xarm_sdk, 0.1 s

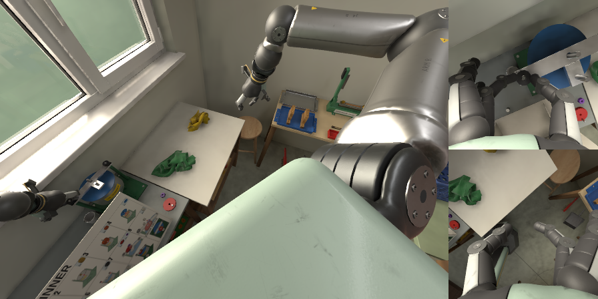R 500 -404 392, 25 0 -97, -1 -100 0, 37, tips 0 -28 145, 23 102 129, 0 26 146, -23 102 129. L 586 404 214, 39 8 -92, 12 -99 -3, 20, tips 0 20 145, 23 -78 145, 0 -17 145, -23 -78 145. Base. Camera 114 -39 833, 46 -30 -84, -54 -84 0
right.set_servo_cartesian([499.8, -404.2, 391.7, 179.9, -14.7, -0.6])
right.set_gripper_position(250)
right.move_thumb(0.0, -28.3, 144.9)
right.move_index(23.0, 102.4, 128.9)
right.move_middle(0.0, 26.5, 146.4)
right.move_ring(-23.0, 102.5, 129.3)
left.set_servo_cartesian([586.3, 404.5, 214.3, -177.9, -23.5, 5.8])
left.set_gripper_position(133)
left.move_thumb(0.0, 20.4, 144.5)
left.move_index(23.0, -77.9, 144.9)
left.move_middle(0.0, -17.0, 145.5)
left.move_ring(-23.0, -78.4, 144.8)
base.move(0.0, 0.0, 0.0)

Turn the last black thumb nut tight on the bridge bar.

right.set_servo_cartesian([499.7, -403.8, 392.0, 179.9, -14.7, -0.6])
right.set_gripper_position(249)
right.move_thumb(0.0, -28.2, 145.0)
right.move_index(23.0, 102.5, 128.8)
right.move_middle(0.0, 26.9, 146.1)
right.move_ring(-23.0, 101.9, 129.6)
left.set_servo_cartesian([586.7, 404.2, 216.9, -178.3, -21.1, 9.1])
left.set_gripper_position(129)
left.move_thumb(0.0, 21.2, 144.4)
left.move_index(23.0, -79.6, 144.7)
left.move_middle(0.0, -17.6, 146.0)
left.move_ring(-23.0, -80.4, 144.1)
base.move(-0.1, 0.0, 0.0)
